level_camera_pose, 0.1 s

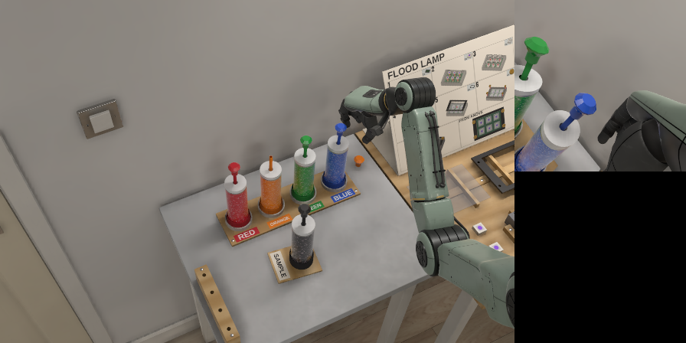R 227 1168 1040, 0 100 8, -65 -6 76, 30, tips 19 22 149, 19 90 151, 8 52 90, -13 48 80. Camera 1339, -2 79 61, 100 2 0
R557792510500600508435494576030t500500500i500500500m500500500r500500500

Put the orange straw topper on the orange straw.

R560805513500600505447495585029
